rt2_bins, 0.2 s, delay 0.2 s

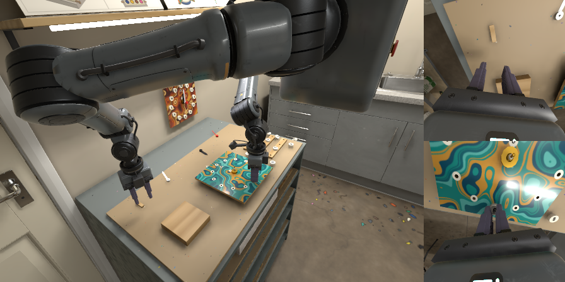R 197 -1 67, 0 0 -100, 41 -91 0, 12. L 452 337 103, 0 0 -100, -36 -93 0, 36. Base. Camera -86 584 633, 55 -66 -52, -79 -61 -7

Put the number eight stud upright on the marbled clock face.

0 128 128 133 128 128 128 222 128 128 128 128 128 128 157 128 128 128
